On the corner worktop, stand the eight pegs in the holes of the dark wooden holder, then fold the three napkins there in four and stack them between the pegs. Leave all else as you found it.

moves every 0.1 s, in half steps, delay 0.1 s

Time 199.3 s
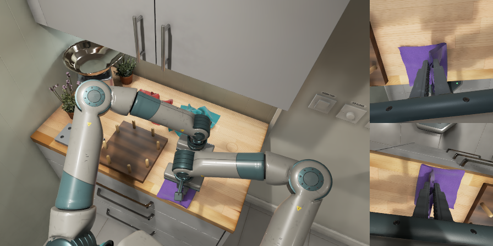C553 R510751358503599511406499534009e588664328 L518751382497600496594501466010e440656385

R573496469500498510500 L570494472502498510500
R562498474500498510500e577524448 L557498477502498510500
R539498482 L536498485
R520498490
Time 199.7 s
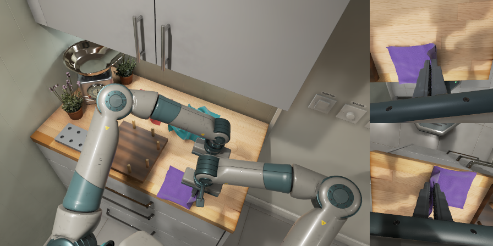C553 R523750354496599511406492533009e604667319 L530750377491599496594507467003e455656383

hold
hold
hold
L500498498
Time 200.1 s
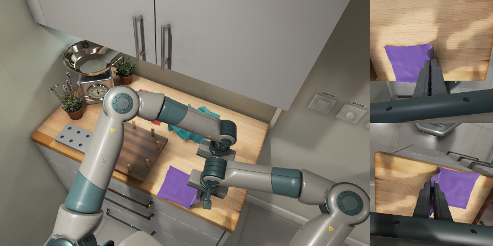C553 R525750353494599511406491532009e607668316 L532750377489599496594509467003e458656382

hold
hold
R496498499 L498498498
hold
hold
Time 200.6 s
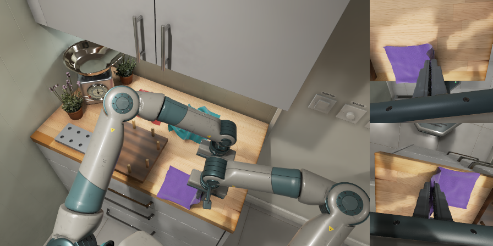C553 R525750353494599511406491532009e607668316 L532750377490599496594509467003e458656382

hold
hold
R482502503499500494500 L483500505499500494500
R467504510496500491500 L467504510498500490500
R452510516495500485500 L451510518495500485500
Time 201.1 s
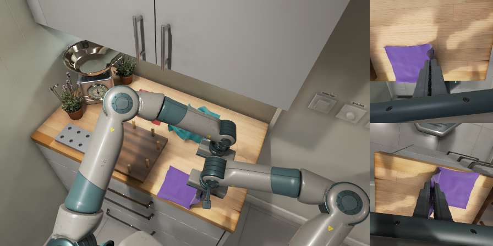C553 R525750353495599511406491532009e606668317 L532750377490599496594508467003e458656382

R443514519495500483500 L443516519495500485500
R446524517495500485500 L447524519495500485500e420520526
R452532514495502487500 L452532516495498487500e429522524
R458538512496502489500 L458536512495498487500
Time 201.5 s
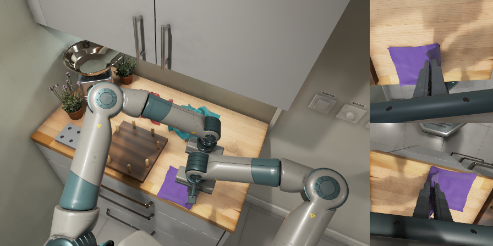C553 R517752356503600508405501532009e594666326 L524752380498600494594500467003e445658386

R459540510498500488500 L460540512496500489500
R459540510498500488500e427512543 L460540512496500489500
R457540510498500488500e427514541 L458542512496500489500
R458540512496500489500e428516539 L460540512496500489500
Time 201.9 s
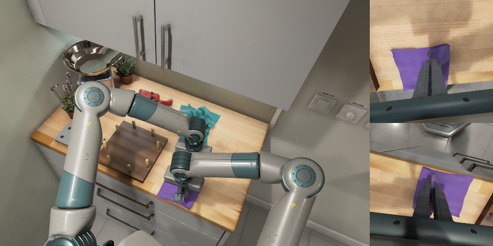C553 R511758358510599506406507533009e582667333 L518758382505599491594493468003e434662389

R459542510496500489500 L459540510496500489500
R459542510496500489500 L460540512496500489500
R461542510498502488500 L462540512498498488500
R461538510498502490500 L463538511498500488500
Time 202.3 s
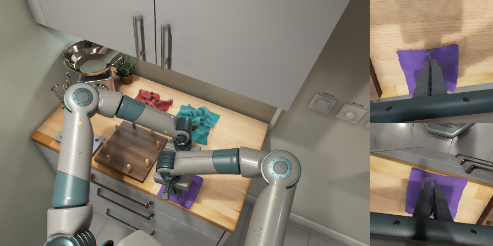C553 R504765360517599503407515533009e571670339 L511765384511599488594486468003e424667392

R465534509498500490500 L467534509498500490500
R476522505 L476522505498500492500
L488512502
R498502498
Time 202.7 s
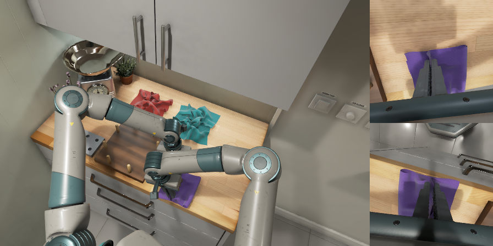C553 R498771362522597502408521533009e560674344 L505771386517598487593480469003e416673393

L502500498
hold
hold
hold
